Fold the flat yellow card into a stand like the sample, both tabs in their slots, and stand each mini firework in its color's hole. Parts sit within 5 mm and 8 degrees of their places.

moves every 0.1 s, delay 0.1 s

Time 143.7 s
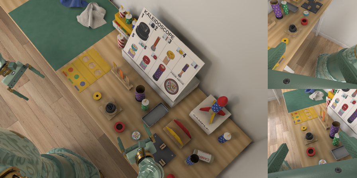C569 R495770309467550580589488544110e464733212 L386773357568565466451505413110e284724345

hold
B502501497
B507504491
B513509482
R500500502 B520513473
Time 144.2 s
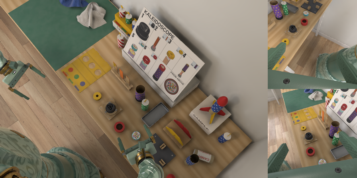C569 R495770308469549581590488542110e462733213 L388772359567565464449505414110e286724351

B525516466
B529517462
B531518459
B531519458
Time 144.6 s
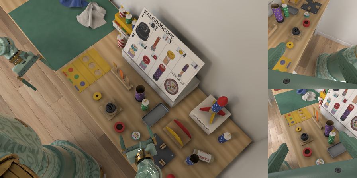C569 R498770309476550583593488534110e457733216 L396773369563565458441505419110e292724367

B530519459
B527516464
B523513470
B516510478
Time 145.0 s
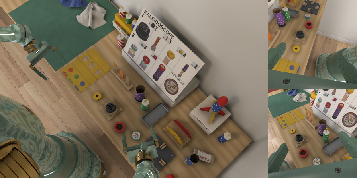C569 R502770309487550586597488522110e449733221 L408773381557565450432505427110e306724394

B509507487
hold
hold
hold
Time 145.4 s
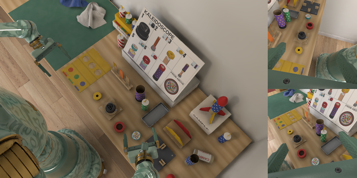C569 R502770308489550586597488520110e447733223 L410773383556565449430505429110e309724399

hold
hold
hold
hold
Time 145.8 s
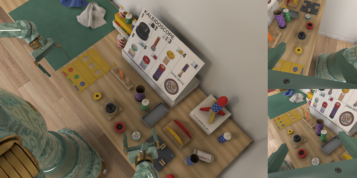C569 R502771308489550586597488520110e448733223 L410773383556565449430505429110e309724398

hold
hold
hold
hold
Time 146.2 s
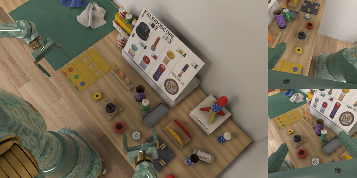C569 R502770308489550586597488520110e448733223 L410773383556565449430505429110e309724398

L502501502501500499500
L506502506504499498500
L513503511507498497500e507499504
L519505516510497496500e510498506
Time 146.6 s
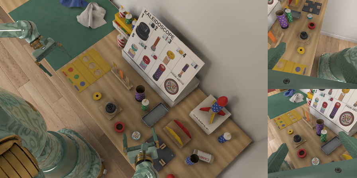C569 R502770308489550586597488520110e448733223 L413773385559566454431510428110e310724399

L524505522513497494500e513498507
L529504527516497492500e516498507
L534501531520497490500e519497508
L539496534524499487500e522496509
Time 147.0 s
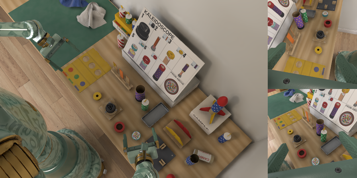C569 R502770308489550586597488520110e448733223 L425775396567568472437534430110e317723402

L543490536527500485500e524494511
L546482537530502483500e527491512
L549473535533505481500e529488512
L551464529536509479500e531486512
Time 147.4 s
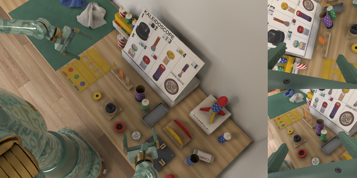C569 R502770308489550586597488520110e448733223 L444769411582557496447572456110e328720407

L550456521539513477500e531484512
L548450511541517477500e532480511
L544447499541521477500e533477511
L537448487542526479500e532474510
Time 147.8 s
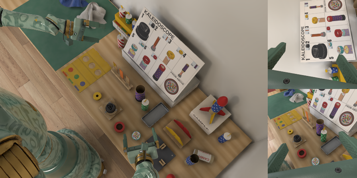C569 R502770308489550586597488520110e448733223 L462752417595532501468594508110e338714411

L528455477542530482500
L519464469542533485500
L508475469541535489500
L498487473540536494500e527462505
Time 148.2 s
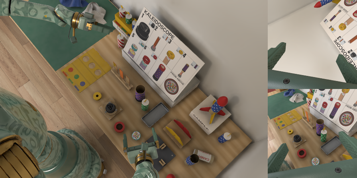C569 R502771308489550586597488520110e448733223 L473734405593517466514568572110e355698416

L488497482539536500500e525464503
L480505492538535505500e522464501
L473509506536532509500e519461499
L469509519533528513500e516462497
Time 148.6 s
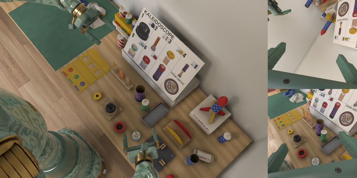C569 R502770308489550586597488520110e448733223 L465735402567547442552526581110e363682417

L466505529530524516500e516465496
L465501536528520517500e513467495
L466495541526515517500e511468495
L469490541523511517500e509473494
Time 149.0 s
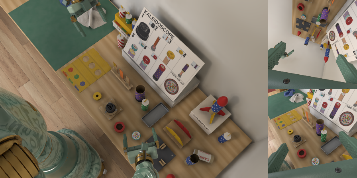C569 R502771308489550586597488520110e448733223 L451735416535581453571509570110e368668415

L472486539519508516500
L476484534516505513500
L480486527513503510500
L485489519509502508500
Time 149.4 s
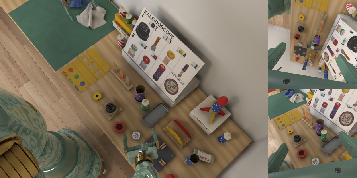C569 R502770308489550586597488520110e448733223 L441729431515595472575507565110e370660413

L491492512505501505500
L496496505503500503500
L499499501501500501500
hold
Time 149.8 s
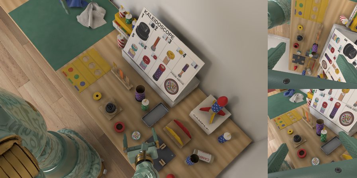C569 R502770308489550586597488520110e448733223 L438727434510597477575508565110e371658412

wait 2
R499500500
R498500502500498498500
R495501505500495495500
R493502509500492491500
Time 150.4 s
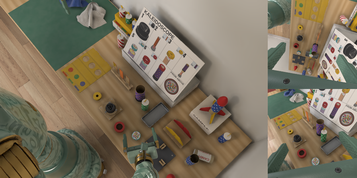C569 R502771308488550586597487521110e448733223 L438727434510597477575508565110e371658412

R490504513501490488500
R487504516501487484500e501504508
R484504519501483481500e503503509
R482504522502480478500e503505511
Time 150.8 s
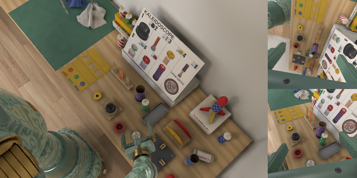C569 R497772315484552584587467537110e448735227 L438727434510597477576508565110e371658412

R479504525503477475500e503507514
R476504527504474472500e503507515
R475503529506472470500e503506517
R473502532507470467500e504507519
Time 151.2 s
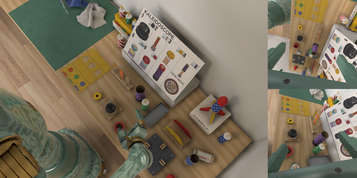C569 R489774324476555580558442557110e449737231 L438727434510597477575508565110e371658412

R472500533508467464500e504507520
R470499533510464462500e504506522
R469497534511462461500e505505523
R469495535513460459500
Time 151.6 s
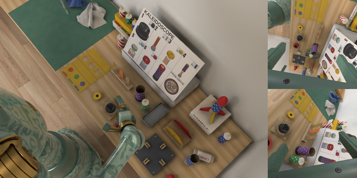C569 R476775339468560573482420558110e451741242 L438727434510597477576508565110e371658412

R469492535514458458500
R468490534516457457500
R468489533517456455500
R468487532518455455500
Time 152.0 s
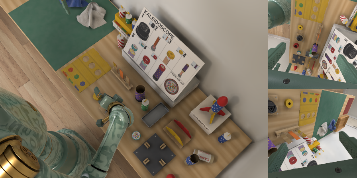C569 R464772352465566566421441517110e452742251 L438727434510597477575508565110e371658412

R469484531518454455500
R470483530518454455500
R472482528518455454500e505498527
R472480526518455455500e503498527
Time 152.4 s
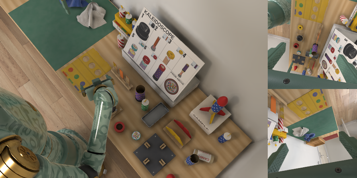C569 R451766366468572562414505449110e454742262 L438727434510597477575508565110e371658412

R472479524517456455500e503496526
R473479522517457456500e504495525
R474478520516459458500e504495524
R476478518515461459500e504494523
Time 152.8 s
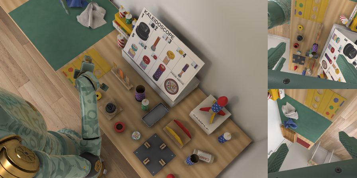C569 R440758376476574562482560422110e456741273 L438727434510597477576508565110e371658412

R477478516514463460500e503493522
R478479514513465462500e502493520
R479480512512468464500e502493518
R481481510511472466500e502493517
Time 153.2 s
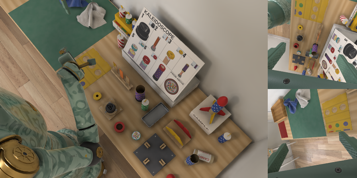C569 R430749383484573567558561447110e457738283 L438727434510597477576508565110e371658412

R483482508510475469500e502494515
R484484507508477472500e501494513
R486486505507480475500e501494511
R488487504506484479500e501495509
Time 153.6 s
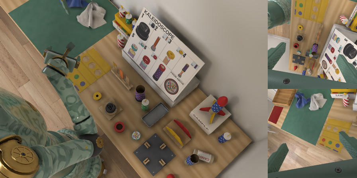C569 R422742387490569572594530484110e458735289 L438727434510597477576508565110e371658412

R490490503505487483500e501497508
R492492502504490487500e501497506
R495495501503493491500e501498503
R497496500502496495500
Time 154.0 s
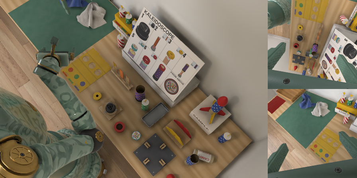C569 R418737389493565576600503506110e458733293 L438727434510597477576508565110e371658412

hold
hold
hold
R500501500 L499500500e498502501
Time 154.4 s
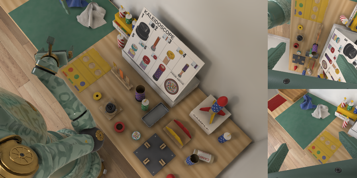C569 R417737389494564576600500509110e458733293 L438727434510597477576508565110e371658412

R500503500e504500502 L499503499e498506502
R500506500e508500503 L499506499e498510502
R500510499e510502503 L500510500e499512501
R500513499e509506503 L500513500e499515501
